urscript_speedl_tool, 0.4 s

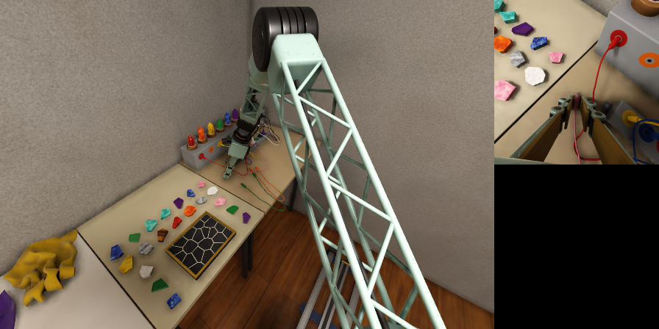R -111 747 822, -34 94 1, 3 0 100, 21. Base. Head -2 40. Camera 774, 0 64 77, 100 0 0

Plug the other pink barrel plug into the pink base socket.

speedl(in_tool([0.001, 0.000, 0.000, 0.00, -0.01, 0.00]), a=5)
rq_move(255)
set_base([0.000, 0.000, 0.000])
set_head([0.00, 0.00])
